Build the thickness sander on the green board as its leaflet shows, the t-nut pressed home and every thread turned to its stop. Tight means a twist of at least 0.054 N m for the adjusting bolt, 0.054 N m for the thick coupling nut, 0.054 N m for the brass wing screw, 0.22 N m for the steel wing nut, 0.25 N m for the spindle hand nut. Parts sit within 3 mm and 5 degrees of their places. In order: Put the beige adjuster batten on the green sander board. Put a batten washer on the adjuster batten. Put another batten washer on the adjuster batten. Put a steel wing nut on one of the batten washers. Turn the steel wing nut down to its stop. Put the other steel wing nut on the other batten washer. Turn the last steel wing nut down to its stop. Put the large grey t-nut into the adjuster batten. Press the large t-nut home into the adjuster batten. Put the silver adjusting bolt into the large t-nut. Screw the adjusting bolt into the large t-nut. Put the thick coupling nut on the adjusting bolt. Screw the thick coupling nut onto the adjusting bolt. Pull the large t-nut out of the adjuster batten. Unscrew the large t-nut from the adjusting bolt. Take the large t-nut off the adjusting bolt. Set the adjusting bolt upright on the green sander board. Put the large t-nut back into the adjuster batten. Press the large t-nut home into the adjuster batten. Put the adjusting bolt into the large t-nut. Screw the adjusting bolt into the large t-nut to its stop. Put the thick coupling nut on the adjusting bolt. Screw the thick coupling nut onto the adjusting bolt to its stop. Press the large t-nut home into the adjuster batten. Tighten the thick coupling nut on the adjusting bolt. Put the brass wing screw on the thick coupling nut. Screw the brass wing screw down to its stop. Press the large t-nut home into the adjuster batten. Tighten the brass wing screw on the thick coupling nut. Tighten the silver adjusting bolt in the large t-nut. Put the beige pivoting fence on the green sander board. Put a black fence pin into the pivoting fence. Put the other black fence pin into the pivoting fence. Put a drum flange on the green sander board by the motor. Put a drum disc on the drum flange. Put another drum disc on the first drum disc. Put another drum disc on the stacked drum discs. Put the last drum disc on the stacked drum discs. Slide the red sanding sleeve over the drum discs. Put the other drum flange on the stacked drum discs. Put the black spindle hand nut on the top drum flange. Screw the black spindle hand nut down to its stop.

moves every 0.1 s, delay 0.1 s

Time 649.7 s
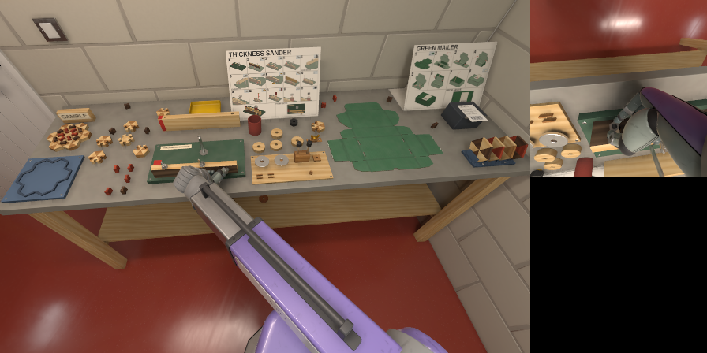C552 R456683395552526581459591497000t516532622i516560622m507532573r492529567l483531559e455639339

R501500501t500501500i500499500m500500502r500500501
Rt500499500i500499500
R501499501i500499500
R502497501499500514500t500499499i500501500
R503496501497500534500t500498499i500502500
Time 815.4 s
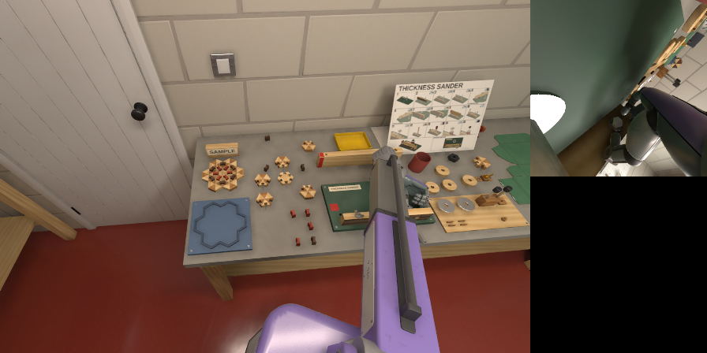C552 R631695358501522402593535508018t516523604i516576605m506535583r491531576l483531566e598664382

Rt501506499i501491498m500499496r500499496l501500498
R500500497m500498496r500499496
Rt501505499i501495499m500498496r500499496l501499496
Rt500497501i499503502m500501505r500501503l499500502
R501499499t500495501m500502506r500501503
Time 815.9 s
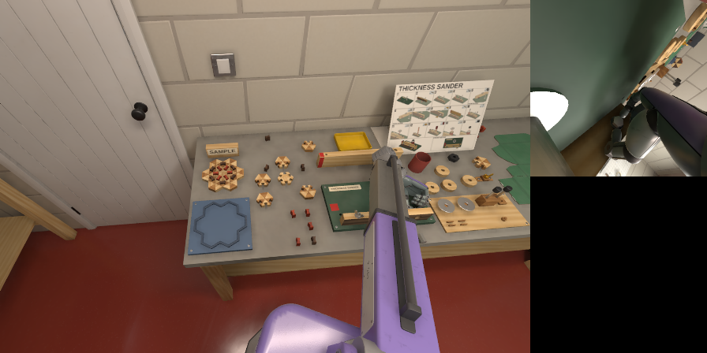C552 R631695358501521402593535508007t517528603i518567604m506534581r492530574l483531565e598664382

R500499500t499494501m500503504
Rt500495501m500501502r500500501l500501504
R500499500t500499500i500502500m500501501
R500499503
R500499503t500501500
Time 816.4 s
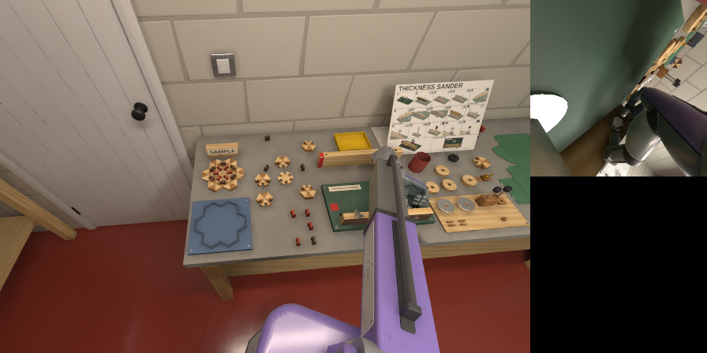C552 R631695359501521402593535508016t517523604i517572605m506536587r492531578l482532570e598664382

Rt500501500
Ri500499500
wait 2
R499500506
R499499513
R499493515
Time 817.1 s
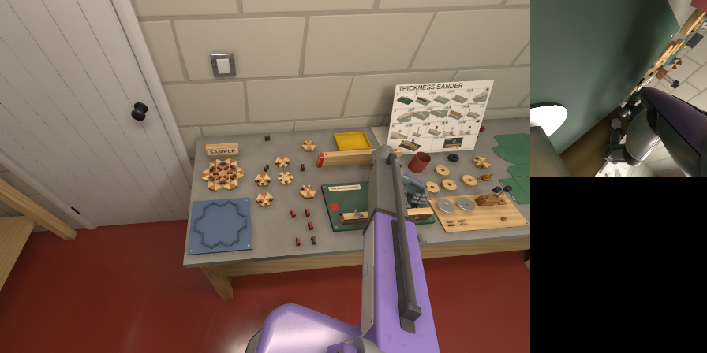C552 R631695362501521402593535508015t517524604i517571605m506537587r492531578l482532570e597664384

R500488512
R500490506
hold
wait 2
Rt500500501i499501502
Rt501495507i498508509
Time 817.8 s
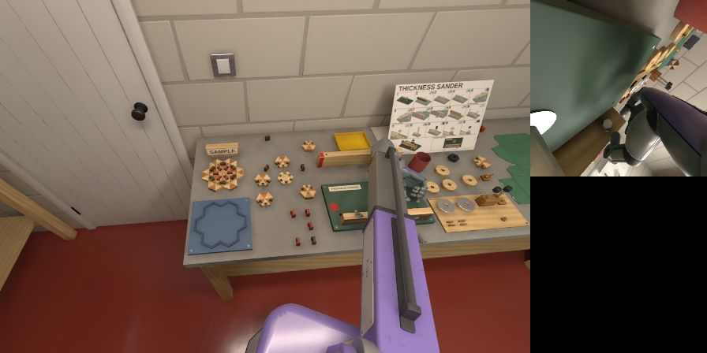C552 R631692366501521402593535508015t517524604i517571605m506537587r492531578l482532570e597661389

Rt501485514i497522513
Rt497474516i497527510
Rt498475511i500519505
Rt498481504i502508501
Rt500491500i502503500
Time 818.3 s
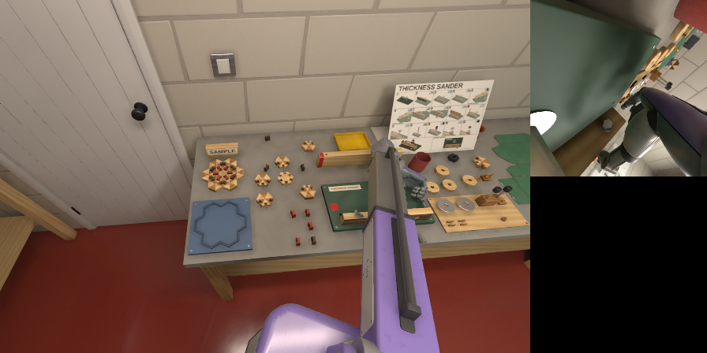C552 R631692366501521402593535508056t516496622i514600619m506537587r492531578l482532570e597661389

Ri501503499
Rt499498500i500503499
R503498501504499497500
R508497504511498491500
R517496507518498486500
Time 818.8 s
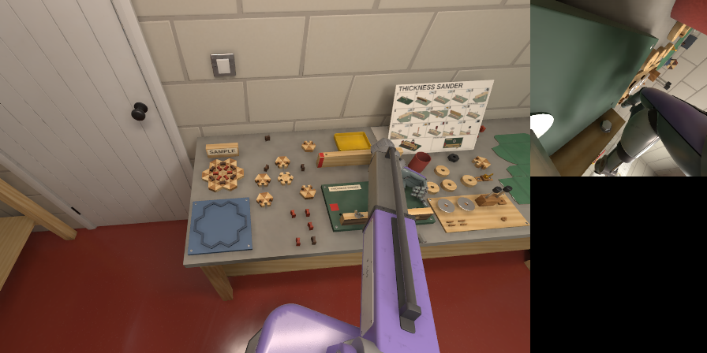C552 R632692366502525403594532510065t515490622i516603619m506537587r492531578l482532570e597661388

R526496511522497482500
R528500510521497483500
R524506504517497487500
R515508499511498492500
R506506497
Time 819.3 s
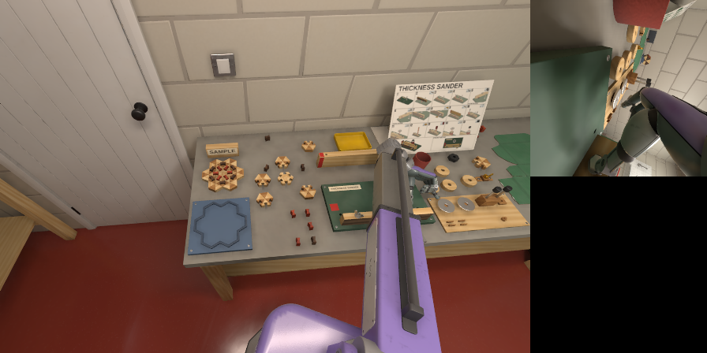C552 R643694371515552416598502519065t515490622i516603619m506537587r492531578l482532570e600657384

hold
hold
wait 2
R501499497
R502500495500499500500
R502500494
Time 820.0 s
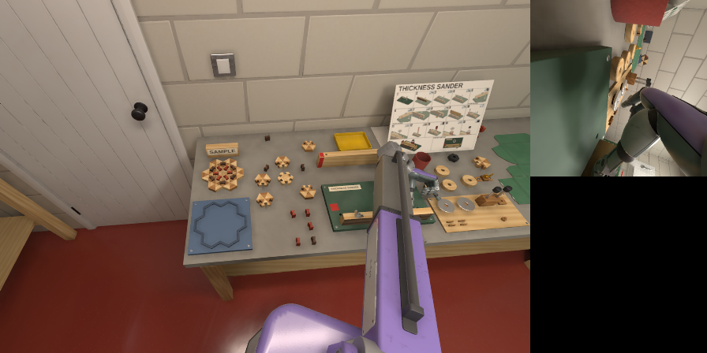C552 R644695370517553417598500520065t515490622i516603619m506537587r492531578l482532570e600658382

R501499495
R501499496
hold
hold
hold
R500499497
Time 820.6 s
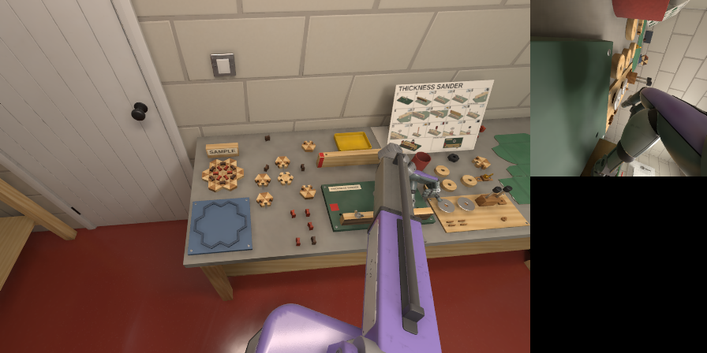C552 R645695369518553417598500521065t515490622i516603619m506537587r492531578l482532570e600659380

R500499495
R501499494
R501500493
R501500493t498501499
hold
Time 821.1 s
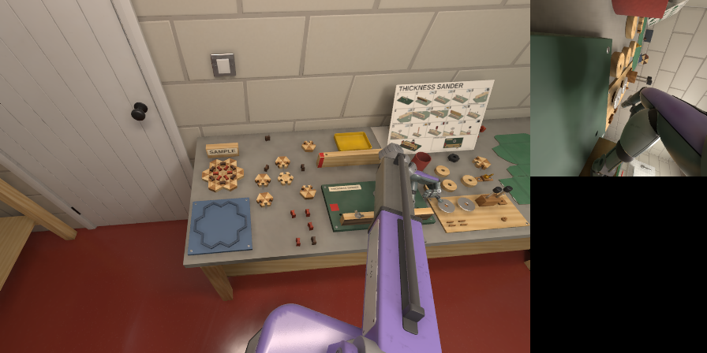C552 R645695367517553417598500520066t518489622i516603619m506537587r492531578l482532570e600658379

Rt495502500
Rt494503500
Rt493503500
Rt492503500
hold
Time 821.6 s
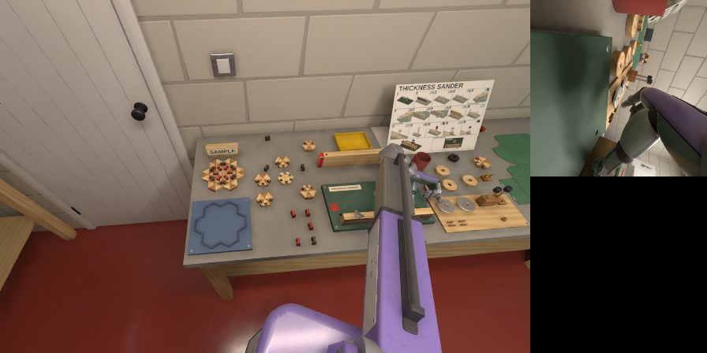C552 R645695367516553417598500519066t519489621i516603619m506537587r492531578l482532570e601658379

Rt491503501
R501500495
R501500493t490504501
R500500492t489504500
R500501491
R501501491t488504500
